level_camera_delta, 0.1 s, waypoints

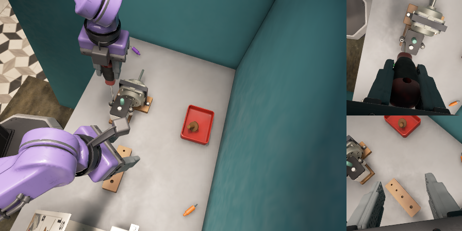R -36 561 198, 45 81 38, 65 0 -76, 60. L -86 547 394, 0 100 0, 99 0 -13, 32. Camera 788, 12 88 45, 99 -13 0

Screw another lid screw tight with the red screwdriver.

R500501500 L493502502501436500468
